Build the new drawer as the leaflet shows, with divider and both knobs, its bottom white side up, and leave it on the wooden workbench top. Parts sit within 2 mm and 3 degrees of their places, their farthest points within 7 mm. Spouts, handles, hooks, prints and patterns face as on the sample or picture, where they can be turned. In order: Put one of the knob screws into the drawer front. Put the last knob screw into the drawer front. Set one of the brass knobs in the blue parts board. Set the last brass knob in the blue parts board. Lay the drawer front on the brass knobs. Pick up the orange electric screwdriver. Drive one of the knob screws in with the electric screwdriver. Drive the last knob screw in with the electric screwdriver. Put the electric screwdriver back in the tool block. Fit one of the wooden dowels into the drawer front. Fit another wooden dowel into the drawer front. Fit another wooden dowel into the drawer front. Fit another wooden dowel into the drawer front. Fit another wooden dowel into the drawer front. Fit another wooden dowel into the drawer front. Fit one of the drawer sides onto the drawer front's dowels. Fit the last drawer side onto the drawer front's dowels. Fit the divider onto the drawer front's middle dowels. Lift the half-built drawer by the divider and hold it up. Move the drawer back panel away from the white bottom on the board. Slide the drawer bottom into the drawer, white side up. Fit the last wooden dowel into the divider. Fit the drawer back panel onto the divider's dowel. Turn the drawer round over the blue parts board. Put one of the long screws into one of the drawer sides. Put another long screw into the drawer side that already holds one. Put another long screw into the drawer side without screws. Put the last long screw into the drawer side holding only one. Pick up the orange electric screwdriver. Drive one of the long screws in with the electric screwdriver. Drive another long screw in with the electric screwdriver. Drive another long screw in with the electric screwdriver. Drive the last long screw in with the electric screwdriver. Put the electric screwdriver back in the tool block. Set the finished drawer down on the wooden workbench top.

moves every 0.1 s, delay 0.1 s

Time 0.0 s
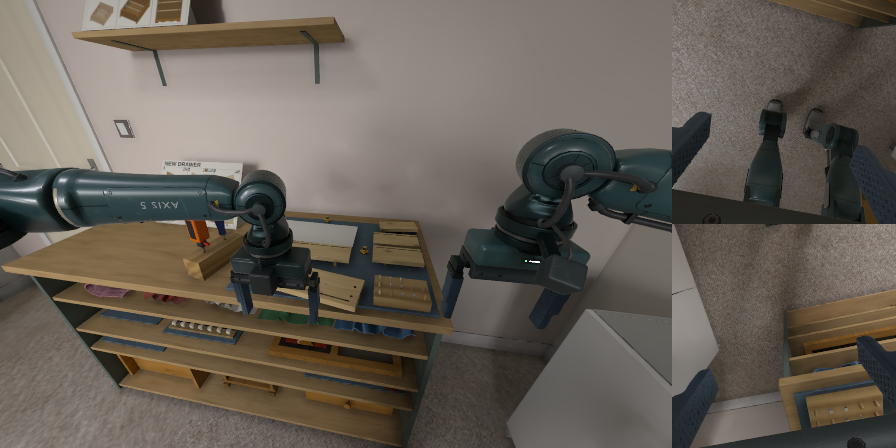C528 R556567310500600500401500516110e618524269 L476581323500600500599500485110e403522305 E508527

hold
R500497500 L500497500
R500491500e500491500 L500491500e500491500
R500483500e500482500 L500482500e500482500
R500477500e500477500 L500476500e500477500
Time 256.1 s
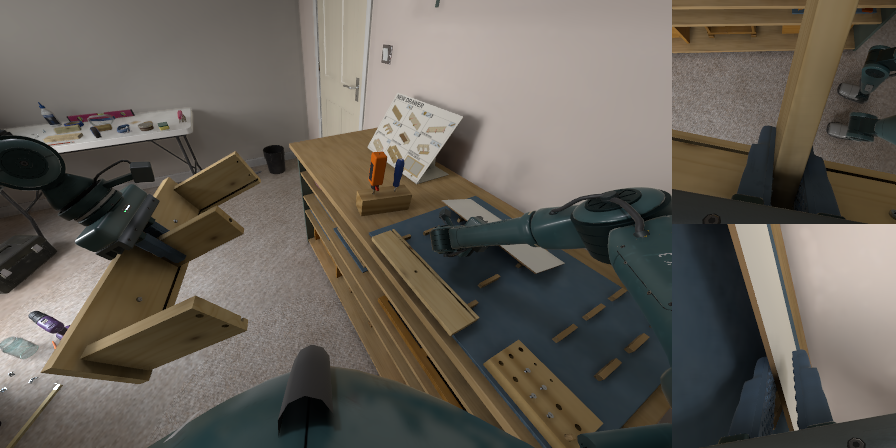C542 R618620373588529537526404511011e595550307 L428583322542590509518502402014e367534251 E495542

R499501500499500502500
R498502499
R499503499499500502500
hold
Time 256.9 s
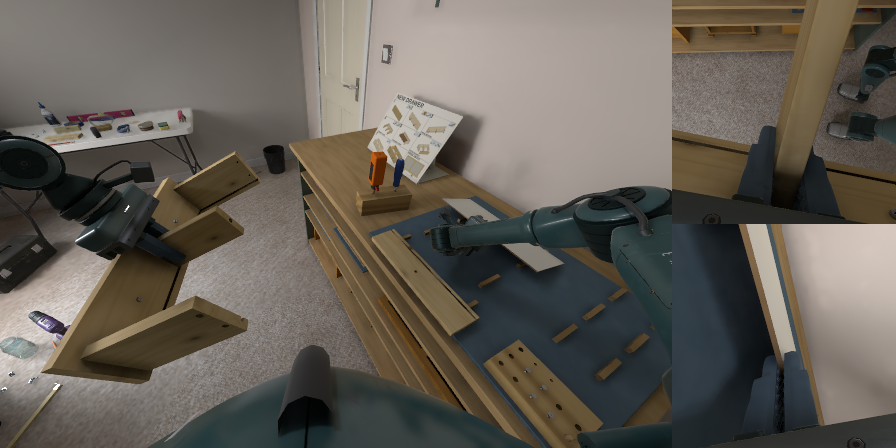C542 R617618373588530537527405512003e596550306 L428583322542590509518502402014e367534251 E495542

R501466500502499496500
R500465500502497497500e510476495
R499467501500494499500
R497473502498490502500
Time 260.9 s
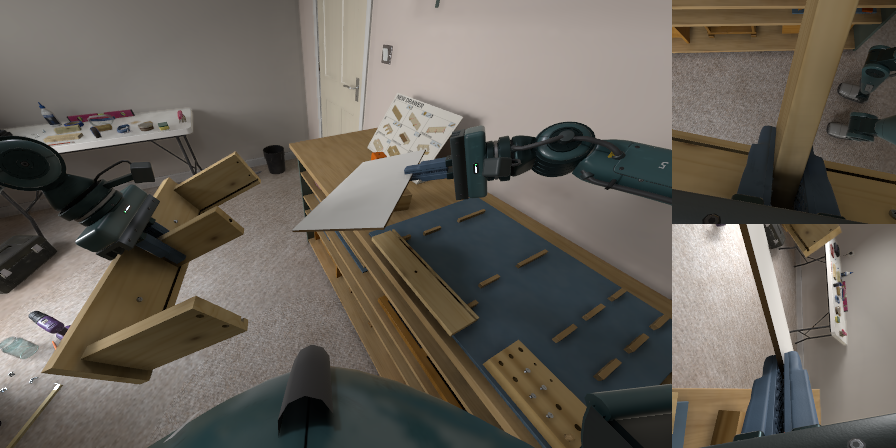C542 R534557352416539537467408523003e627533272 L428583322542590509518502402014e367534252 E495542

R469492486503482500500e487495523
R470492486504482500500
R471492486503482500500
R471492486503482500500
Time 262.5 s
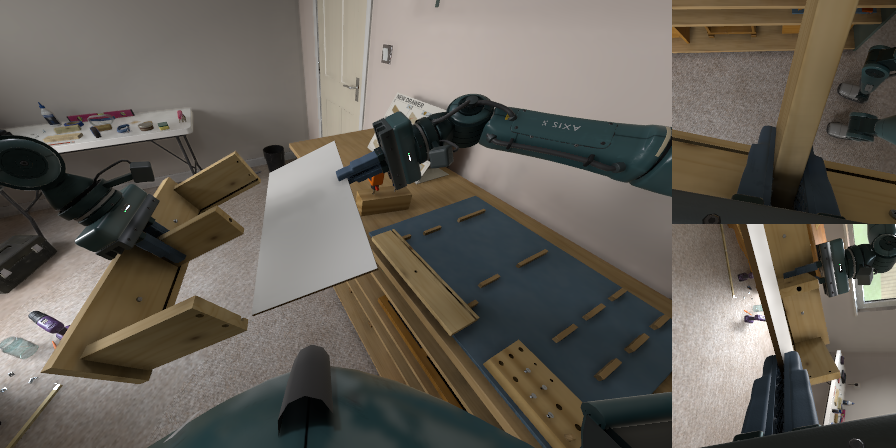C542 R502552340409541490460409493003e609530297 L428583322542590509518502402014e367534251 E495542

R491501500503501500500
R491501500503501499500
R494501499
R495501499
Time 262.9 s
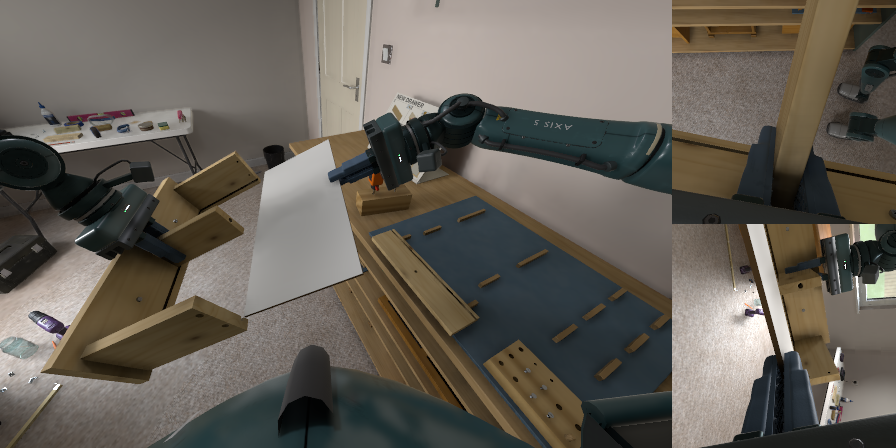C542 R498553340410543492458410489003e607529298 L428583322542590509518502402014e367534251 E495542

R498502499
hold
R500501499
hold
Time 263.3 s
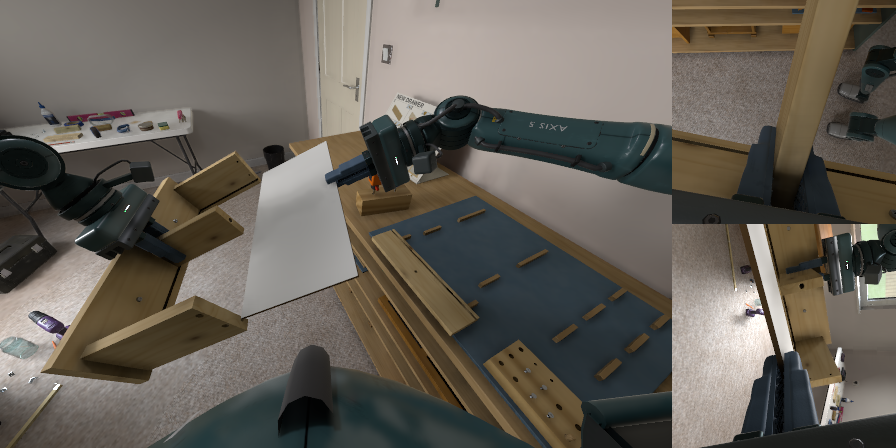C542 R497554340410543492458410489003e606529299 L428583322542590509518502402014e367534251 E495542

R500501499501500501500
R500501500
hold
R500500499
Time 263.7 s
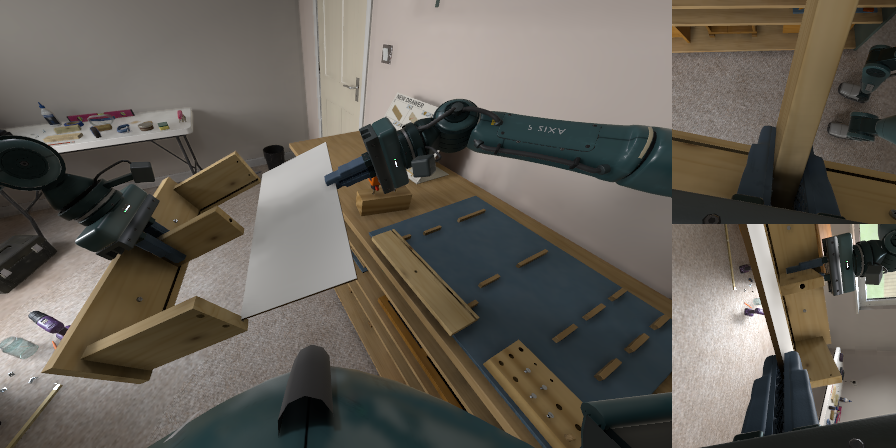C542 R497555340410542492459410489003e607530299 L428583322541591510518502402014e367534251 E495542

R500501499501500500500
hold
hold
hold
R497501498
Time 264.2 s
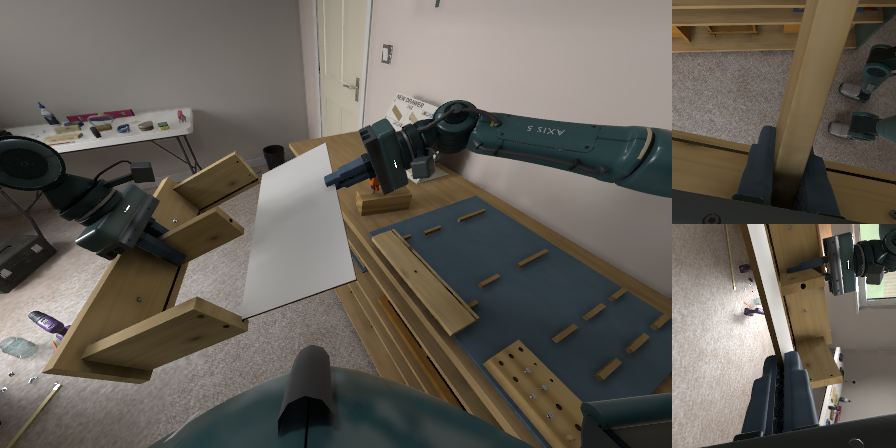C542 R497555340410542493459410489003e607530299 L428583322541591510518503402014e367534251 E495542

R493502497500499500500
R493502497
R495501498500499500500
R498501499500499501500
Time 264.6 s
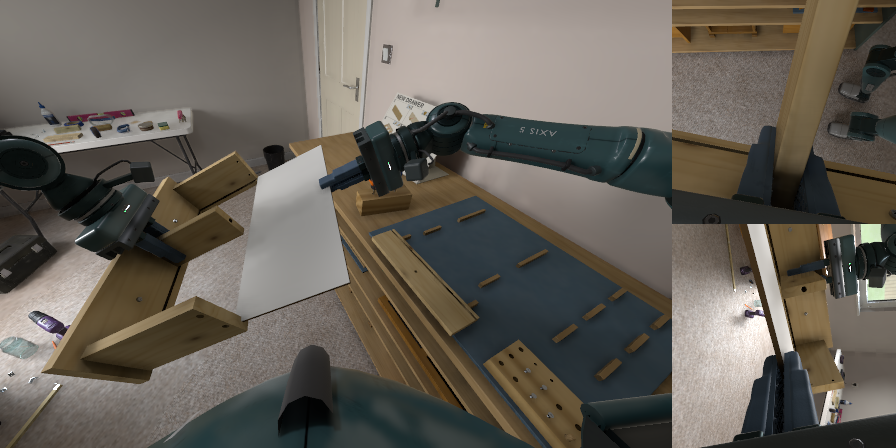C542 R494556339410543492458410489003e605530300 L428583322541591510518502402014e367534251 E495542

R499501499499499501500
hold
hold
R500500499
R500500499499499500500
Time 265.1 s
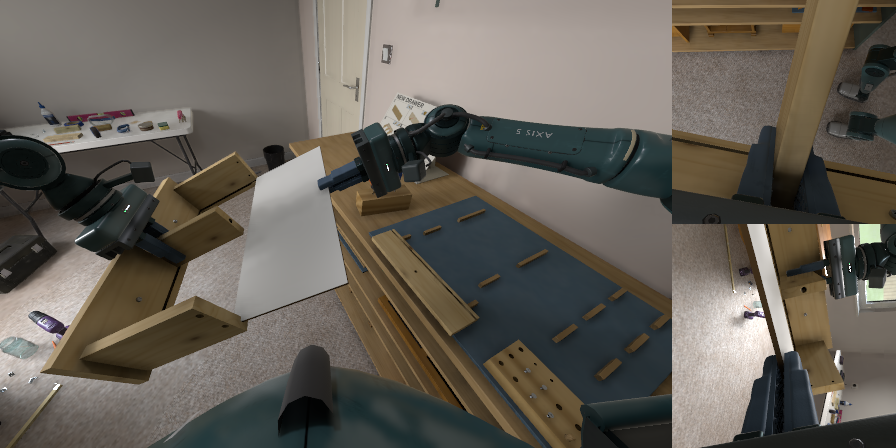C542 R494556339410542491459409489003e605531301 L428583322541591509518502402014e367534252 E495542

R499501500
hold
R500501499499499500500
hold
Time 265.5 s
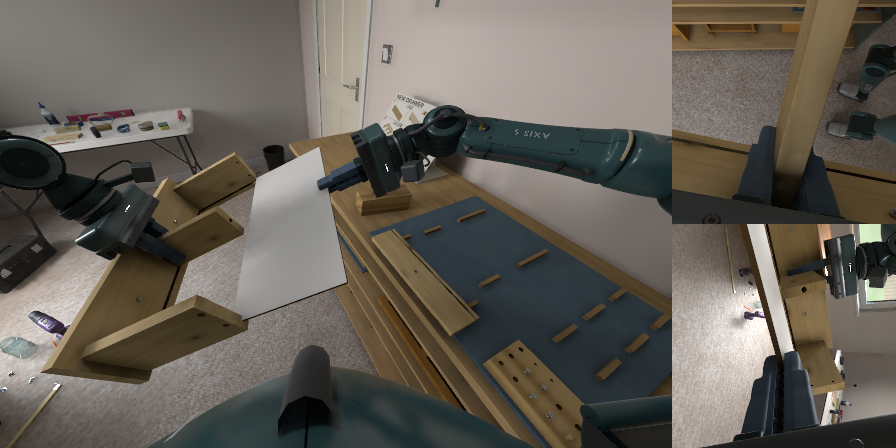C542 R493557340410542491459409489003e604531301 L428583322541591509518501402014e367534252 E495542

R500501499
R500500500499499500500
hold
hold
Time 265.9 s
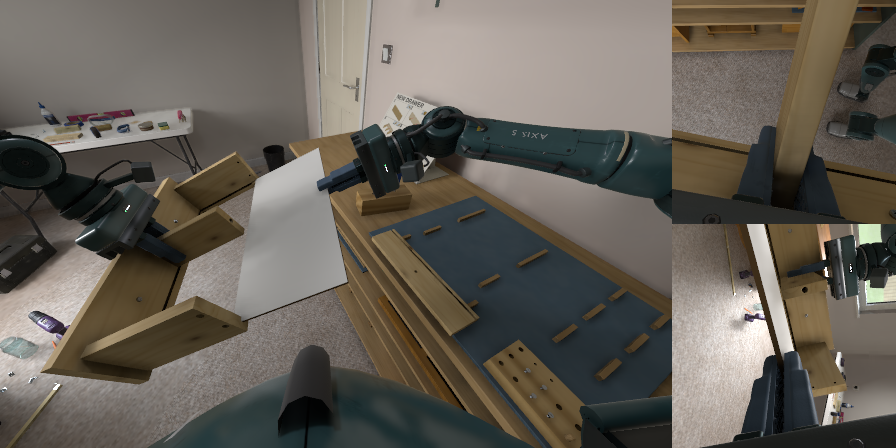C542 R493557340410542490459409490003e604532301 L428583322541591509518502402014e367534252 E495542

hold
R497500500499499499500
R493501501499498499500
R489502501
R487504499500499500500
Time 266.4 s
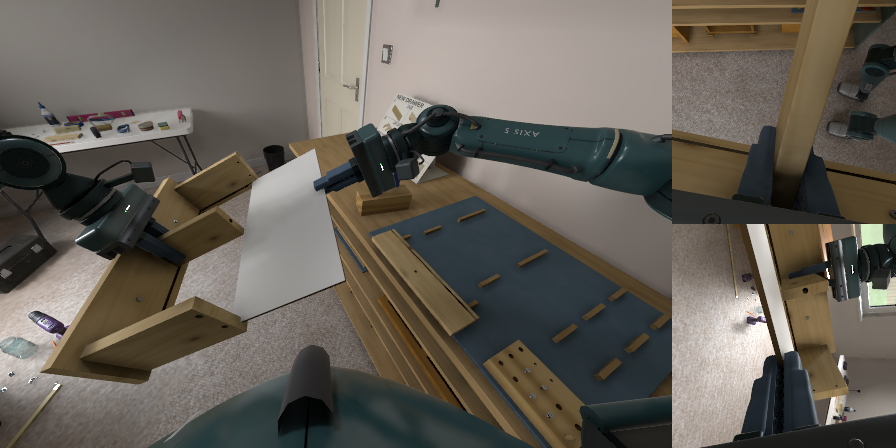C542 R491557340410543488458410490003e602531303 L428583322541591509518502402014e367534252 E495542

R483507497e488499508
R479510497e486500509
R476511497
R476511496
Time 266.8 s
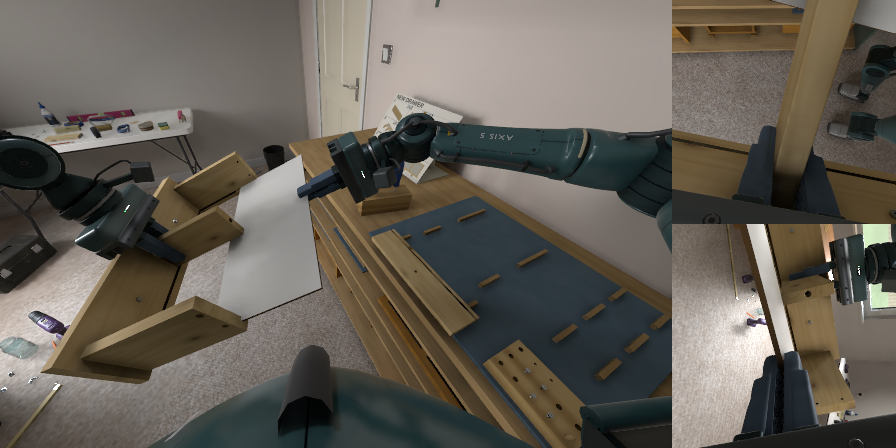C542 R483561339411543487458410489003e597531306 L428583322541591509518502402014e367534252 E495542

R477510495
R477510495
R476511496
R476511496e481512509
